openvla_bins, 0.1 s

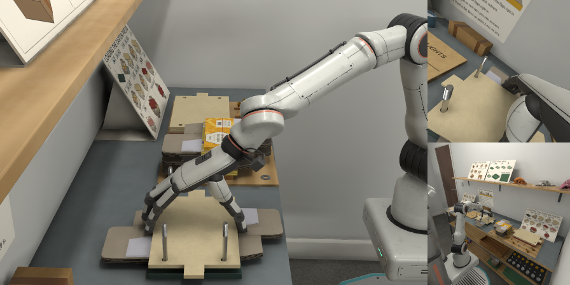R -39 191 1299, -2 92 39, -100 -1 -2, 136, tips 22 -34 165, 31 169 165, 6 169 166, -17 168 160, -40 157 139. Base. Camera 759, 1 -91 -42

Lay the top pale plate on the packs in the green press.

128 128 128 128 128 128 255 130 127 127 128 129 127 128 130 126 128 128 128 128 129 128 128 128 128
